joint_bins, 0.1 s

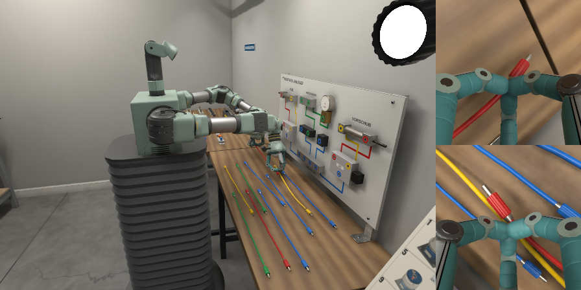R joints 86 -8 -109 53 126 -121 13, 562 -32 46, 0 -47 -88, 1 88 -47, 0, tips 0 -5 134, 8 2 131, -5 3 136. L joints 93 34 -114 86 111 -109 -2, 553 331 53, 1 47 -88, 3 88 47, 1, tips 0 7 133, 8 -3 133, -8 -4 133. Torso joints 393. Base. Camera 87 -1056 610, 16 92 -35, 98 -18 -4

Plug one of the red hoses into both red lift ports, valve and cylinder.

128 128 128 128 128 128 128 48 128 128 128 128 128 128 128 128 128 128 128 128 128 128 128 128 37 128 128 128 128 128 128 128 128 128 128 128 128 128
